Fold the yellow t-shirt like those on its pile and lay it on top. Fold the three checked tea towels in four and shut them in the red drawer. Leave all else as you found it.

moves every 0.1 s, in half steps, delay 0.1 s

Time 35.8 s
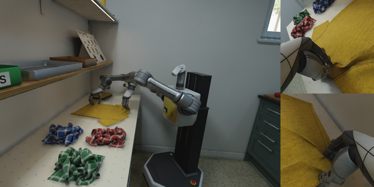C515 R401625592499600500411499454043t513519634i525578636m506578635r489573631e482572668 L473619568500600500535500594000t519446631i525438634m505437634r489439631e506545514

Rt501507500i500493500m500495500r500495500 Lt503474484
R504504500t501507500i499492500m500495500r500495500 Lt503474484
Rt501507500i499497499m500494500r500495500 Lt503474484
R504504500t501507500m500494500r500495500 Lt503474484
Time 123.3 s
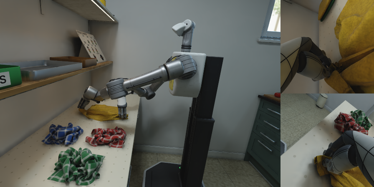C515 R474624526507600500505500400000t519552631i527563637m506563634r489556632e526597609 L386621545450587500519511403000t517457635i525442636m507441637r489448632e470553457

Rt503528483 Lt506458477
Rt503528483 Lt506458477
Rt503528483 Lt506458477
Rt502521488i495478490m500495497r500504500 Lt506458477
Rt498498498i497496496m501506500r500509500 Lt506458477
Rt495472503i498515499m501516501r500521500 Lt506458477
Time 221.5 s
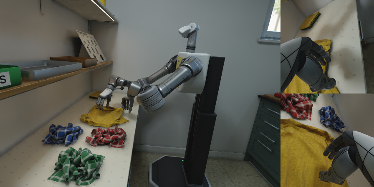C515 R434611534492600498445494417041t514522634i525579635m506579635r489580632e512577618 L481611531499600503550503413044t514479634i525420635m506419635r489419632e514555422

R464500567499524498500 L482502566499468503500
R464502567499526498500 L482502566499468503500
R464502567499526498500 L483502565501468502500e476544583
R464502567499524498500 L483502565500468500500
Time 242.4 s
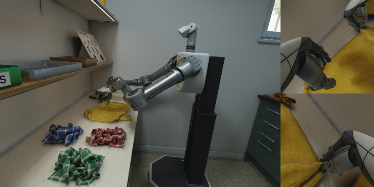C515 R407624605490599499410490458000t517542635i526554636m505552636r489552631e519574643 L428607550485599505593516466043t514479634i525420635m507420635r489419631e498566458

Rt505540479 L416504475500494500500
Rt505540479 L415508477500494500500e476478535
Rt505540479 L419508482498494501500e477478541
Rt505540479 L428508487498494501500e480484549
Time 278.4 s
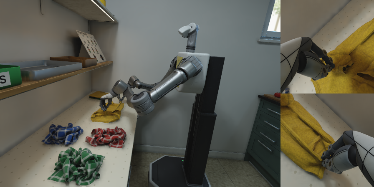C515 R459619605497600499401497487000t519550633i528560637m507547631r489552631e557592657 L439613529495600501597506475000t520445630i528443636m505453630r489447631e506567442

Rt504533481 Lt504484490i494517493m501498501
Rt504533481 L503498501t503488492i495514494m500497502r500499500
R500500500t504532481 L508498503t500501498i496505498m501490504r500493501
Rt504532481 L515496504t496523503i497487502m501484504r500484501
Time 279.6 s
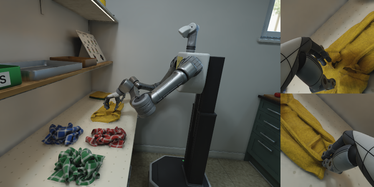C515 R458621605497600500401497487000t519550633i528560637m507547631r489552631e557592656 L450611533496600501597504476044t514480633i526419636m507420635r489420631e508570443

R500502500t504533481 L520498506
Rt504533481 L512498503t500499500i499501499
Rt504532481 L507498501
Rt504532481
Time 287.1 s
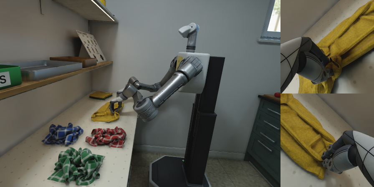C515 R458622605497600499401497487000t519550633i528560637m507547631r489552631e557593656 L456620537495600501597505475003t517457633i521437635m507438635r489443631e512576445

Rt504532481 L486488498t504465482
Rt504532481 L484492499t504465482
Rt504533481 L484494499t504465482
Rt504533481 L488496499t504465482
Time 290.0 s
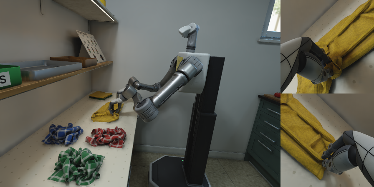C515 R458622605497600499401497487000t519550632i527562637m506551631r489560632e557593656 L456623537495600501597505476007t517458633i524435635m507433635r489435632e512577446

Rt497482502i499510499m500514502 Lm500491500r500492499
R502498499t499494500i499503500r500502500 Lt499505500i500497500
Rt500501500
Ri500499500 Lt500498500i500501500m500501500
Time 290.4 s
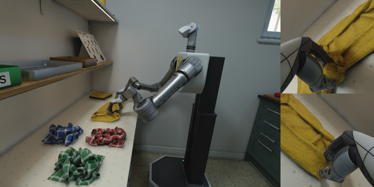C515 R458622605497600499401497486030t515527634i525574635m507572635r489573632e557592656 L456623537495600501597505476046t513481634i525418635m507419635r488419631e512577446

Rt500501500 Li500501500
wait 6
R502494499 L502496499
R502486499 L502486499
R502474499 L502474499
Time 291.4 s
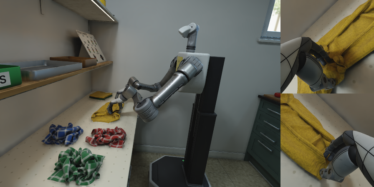C515 R458621605497600499401497486028t515528634i525573635m507573635r489573632e557592656 L456623537495600501597505476043t514479634i525419635m507420635r488419631e512577446

R502462499 L504460498
R502456499 L504452498
R504456498 L504450498
R504466500 L504458498
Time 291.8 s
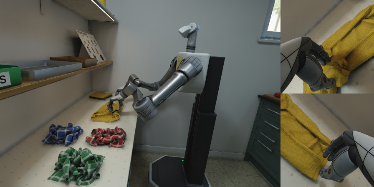C515 R458614605496600499401496486028t515528634i525573635m507573635r489573632e554590658 L456615537495600501597505476043t514479634i525419635m507420635r488419631e510575445

R502482499 L504478500
L502492499
hold
R502498499
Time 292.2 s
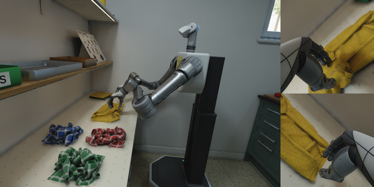C515 R458610605497600499401497486028t515528634i525573635m507573635r489573632e553589658 L456610537495600501597505476043t514479634i525419635m507420635r488419631e509573445

L503498497
L507500490e500492491
L510500482
L513502475
L516504467
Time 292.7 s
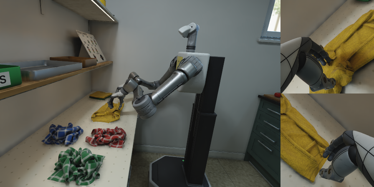C515 R458610605497600499401497486028t515528634i525573635m507573635r489573632e553589658 L457610535495600501597505476043t514479634i525419635m507420635r488419631e509572443

L517502464499500498500
L517502464
L516502467
L513502470
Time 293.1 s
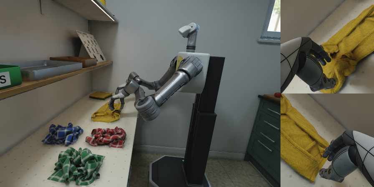C515 R458610605497600499401497486028t515528634i525573635m507573635r489573632e553589658 L460611528496600501597504476043t514479634i525419635m507420635r488419631e514572436

L511500480
L508500488
L504500494
hold
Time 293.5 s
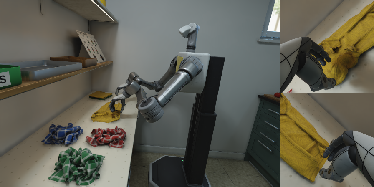C515 R458610605497600499401497486028t515528634i525573635m507573635r489573632e553589658 L462611523496600501597504476043t514479634i525419635m507420635r488419631e517571432

hold
L501502508499502498500
L502506519
L501512526499500498500
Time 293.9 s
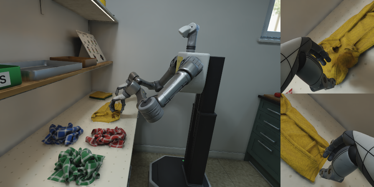C515 R458610605497600499401497486028t515528634i525573635m507573635r489573632e553589658 L462612523497600501597503475043t514479634i525419635m507420635r488419631e516571432

L499518527
L499524522501500497500e492510521
L500528515
L502528505
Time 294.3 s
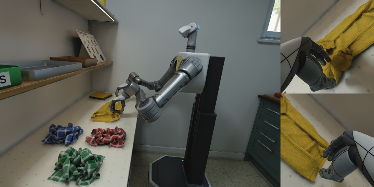C515 R458610605497600499401497486028t515528634i525573635m507573635r489573632e553589658 L462616529498600500597502475043t514479634i525419635m507420635r488419631e515574437

L503526501
L502522499
L502516499
hold
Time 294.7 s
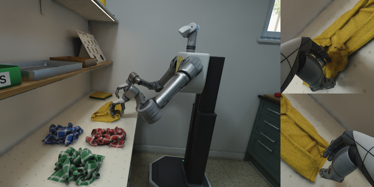C515 R458610605497600499401497486028t515528634i525573635m507573635r489573632e553589658 L462622529499600501597501475043t514479634i525419635m507420635r488419631e516576438

L502500499
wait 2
Lt500497500i500503500m500503500r500503500
Lt501496500i500505500m500505500r500505500
Lt501496500i500505500m500505500
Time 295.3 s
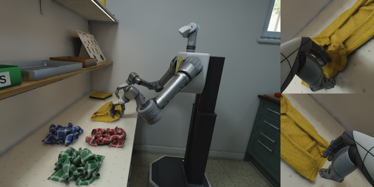C515 R458610605497600499401497486028t515528634i525573635m507573635r489573632e553589658 L462623529499600501597501475042t514478634i525420635m507420635r488419631e517577438

Lt501496500i500505500m500505500r500505500
Li500505500m500505500r500505500
Lt501497500i500505500m500505500r500505500
Lt501496500i500505500m500505500r500505500
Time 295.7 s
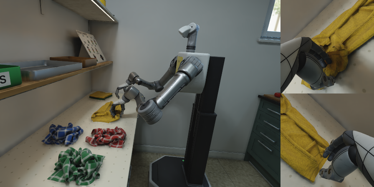C515 R458610605497600499401497486028t515528634i525573635m507573635r489573632e553589658 L462623529499600501597501475030t515473634i525426635m507427635r489426631e517577438

Li500505500m500505500r500505500
Lt501496500i500506500m500505500r500505500
Lt501496500i500506500m500505500r500505500
Lt501496500i500506500m500505500r500505500
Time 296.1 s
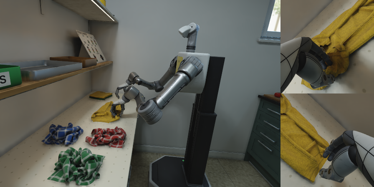C515 R458610605497600499401497486028t515528634i525573635m507573635r489573632e553589658 L462623529499600501597501475022t515470634i525432636m507433635r489431631e517577438

Lt501496500i500506500m500505500r500505500
Lt501496501i500506500m500506500r500505500
Lt501496500i500507499m500506499r500505500
Lt501495500i500507499m500506499r500505500
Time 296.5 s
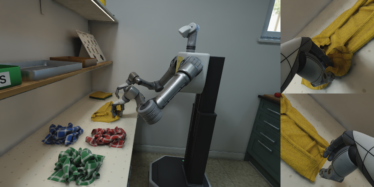C515 R458610605497600499401497486028t515528634i525573635m507573635r489573632e553589658 L462623529499600501597501475010t516465634i525439636m507439636r489439631e517577438

Lt501494500i500506500m500506500r500505500
Lt501494500i499505499m500505500r500505500
Lt501492500i499505499m500505500r500505500
Lt501494499i499503499m500503499r500504500
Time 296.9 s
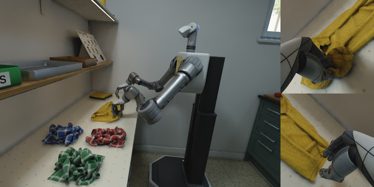C515 R458610605497600499401497486028t515528634i525573635m507573635r489573632e553589658 L462623529499600501597501475001t516463636i526446636m507445636r489445631e517577438

Lt503479493i498509496m499507496
Lt505464485i495518492m498512494
Lt506455477i493523488m498516492
Lt506456477
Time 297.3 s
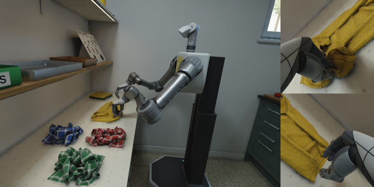C515 R458610605497600499401497486028t515528634i525573635m507573635r489573632e553589658 L462623529499600501597501475000t517461636i526447635m506445637r489449631e517577438

Lt506457477
Lt506457478
Lt506457478
Lt506457478
Lt506457478
Lt506457478
Lt506457478
Lt506457478
Lt506457478
Lt506457478
Lt506457478
Lt506457478
Lt506457478
Lt506457478
Lt506457478
Lt506457478
Lt506457478
Lt506457478
Lt506457478
Lt506457478
L502496499t506457478
L500490500t506457478
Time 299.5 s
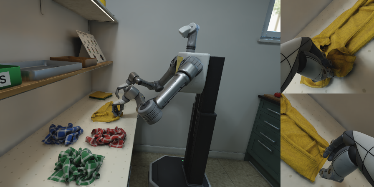C515 R458610605497600499401497486028t515528634i525573635m507573635r489573632e553589658 L462623529499600501597501475000t517460635i525447635m508447637r489449631e517577438

L497484499t506457478
L493480499499500503500t506457478
L490478498t506457478
L488480497501500502500t506457478
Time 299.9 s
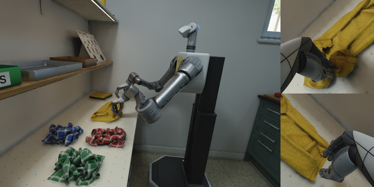C515 R458610605497600499401497486028t515528634i525573635m507573635r489573632e553589658 L460620529498600500597502475000t517460635i525447635m508447637r489449631e516576438

L486484498501500502500t506457478
L481488498t506457478
L479490498t506457478e486486502
L479492498t506457478e486486504
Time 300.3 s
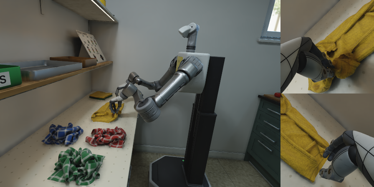C515 R458610605497600499401497486028t515528634i525573635m507573635r489573632e553589658 L457617529497600501597503475000t517460635i525447635m508447637r489449631e514574439

L481496498t506457478e491492504
L486498498t506457478e493496503
L493498499t506457478
Lt506457478
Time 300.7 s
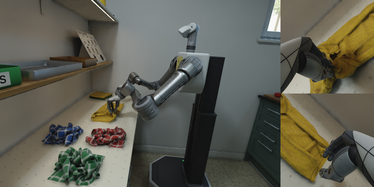C515 R458610605497600499401497486028t515528634i525573635m507573635r489573632e553589658 L453616529497600501597503475000t517460635i525447635m508447637r489449631e512572439

Lt506457478
Lt506457478
Lt506457478
L499498498t506457478
L493498499t506457478
L488500497501498502500t506457478
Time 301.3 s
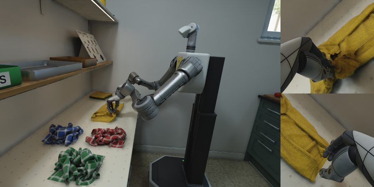C515 R458610605497600499401497486028t515528634i525573635m507573635r489573632e553589658 L452616529497600501597503475000t517460635i525447635m508447637r489449631e511572439

L483504497t506457478
L484508499t506457478
L484510499t506457478
L487514500t506457478
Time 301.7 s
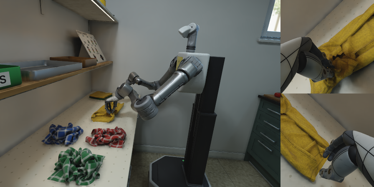C515 R458610605497600499401497486028t515528634i525573635m507573635r489573632e553589658 L448618528496600501597504476000t517460635i525447635m508447637r489449631e511572440

L491516500t506457478
L496514500t506457478
L497512499t506457478
L499508498t506457478
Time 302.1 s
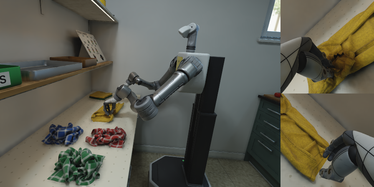C515 R458610605497600499401497486028t515528634i525573635m507573635r489573632e553589658 L446621528496600501597504476000t517460635i525447635m508447637r489449631e511573441

Lt506457478
Lt506457478
Lt506457478
Lt506457478
Lt506457478
Lt505463482i494519491m498510493r500497500
Lt501483492i498502498m499497497r500488501
Lt499506498i500486500m499487500r500483501
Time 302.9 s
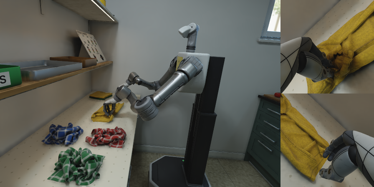C515 R458610605497600499401497486028t515528634i525573635m507573635r489573632e553589658 L446622528496600501597504476000t517460635i526447635m508447637r489448631e511573441

Lt498513499i499486499m499484499r500482500
Lt497518500i499481499m499483499r500489499
Lt498511501i499488500m500491499r500493499
Lt499503500i500495500r500497500
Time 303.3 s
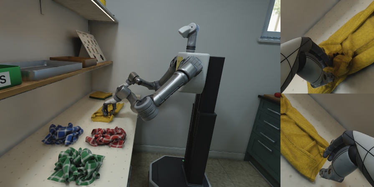C515 R458610605497600499401497486028t515528634i525573635m507573635r489573632e553589658 L446622528496600501597504476023t515470634i525431635m506429635r489428632e511573441

hold
Lt500499500
hold
Lt500496500r500503500
Lt501492499i500502500m500501500r500504500
Lt501489497i499505499m500503499r500504500
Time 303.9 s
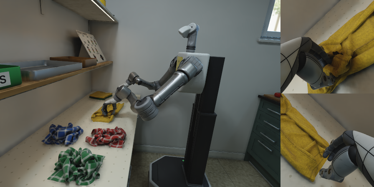C515 R458610605497600499401497486028t515528634i525573635m507573635r489573632e553589658 L446622528496600501597504476030t515472634i525426635m507426635r489426632e511573441

Lt500492498r500503500
L503490501t500498500i500502500m500502500r500502500
L503480501t499503501i500499501m500500501
L502464499t499504501r500502500
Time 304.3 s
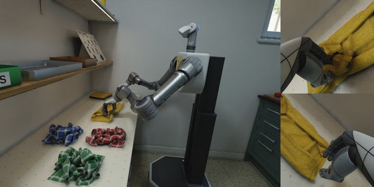C515 R458610605497600499401497486028t515528634i525573635m507573635r489573632e553589658 L446622528496600501597504476017t517463632i524430634m507429634r489431632e511573441

L504448498m500501500r500502500e482472495
L505442498m500501500e480468494
L504442498t499506501i501497500m500498500r500493500e480470496
L504458500t499506501r500493500
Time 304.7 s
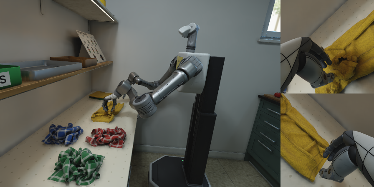C515 R458610605497600499401497486028t515528634i525573635m507573635r489573632e553589658 L446612528496600501597504476021t516466633i524429635m507429635r489433631e509568440

L503478501
hold
hold
hold
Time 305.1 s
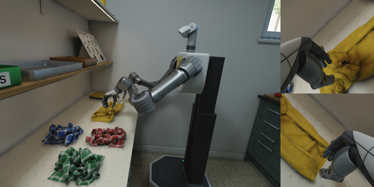C515 R458610605497600499401497486028t515528634i525573635m507573635r489573632e553589658 L446606528496600501597504476029t515472634i525426635m507427635r489426632e507566439

L506500508t499504500i500497500m500496500r500496500
L508500518i500496500
L511504528499500498500
L514506535
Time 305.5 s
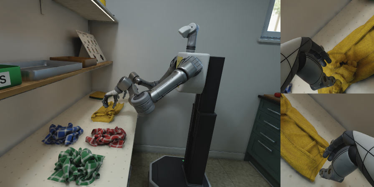C515 R458610605497600499401497486028t515528634i525573635m507573635r489573632e553589658 L447607531496600501597504476036t514475634i525423635m507423635r489422632e506567441

L514510535
L515514533499500498500
L512516527
L509518520
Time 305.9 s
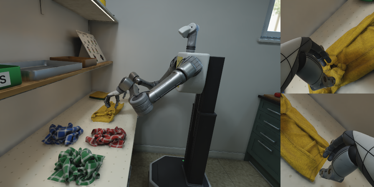C515 R458610605497600499401497486028t515528634i525573635m507573635r489573632e553589658 L450610538498600500597502476037t514476634i525422635m507423635r489422632e505570447

L508524512
L505528506
L503530503
L505530502e504506505
